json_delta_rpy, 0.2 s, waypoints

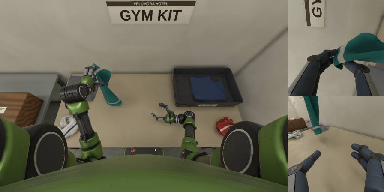R 407 -99 150, 62 74 -26, 77 -64 0, 78, tips 0 -48 146, 12 47 147, -12 47 147. L 527 281 480, 98 0 -18, -18 0 -98, 0, tips 0 9 144, 12 -4 146, -12 -5 147. Base. Head 0 64. Camera 94 0 1028, 44 0 -90, 0 -100 0

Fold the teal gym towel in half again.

{"right": {"position": {"x": 1.9, "y": 3.2, "z": 0.4}, "rotation": {"roll": 0.0, "pitch": 0.1, "yaw": 1.0}, "thumb": {"thumb_x": 0.0, "thumb_y": -0.1, "thumb_z": -0.1}, "index": {"index_x": 0.0, "index_y": 0.4, "index_z": 0.0}, "middle": {"middle_x": 0.0, "middle_y": 0.4, "middle_z": 0.0}}, "left": {"position": {"x": -0.6, "y": -2.0, "z": 1.3}, "rotation": {"roll": 0.0, "pitch": 0.1, "yaw": -0.5}, "thumb": {"thumb_x": 0.0, "thumb_y": -29.4, "thumb_z": -18.6}, "index": {"index_x": 0.0, "index_y": 24.0, "index_z": -14.1}, "middle": {"middle_x": 0.0, "middle_y": 26.0, "middle_z": -15.4}}}
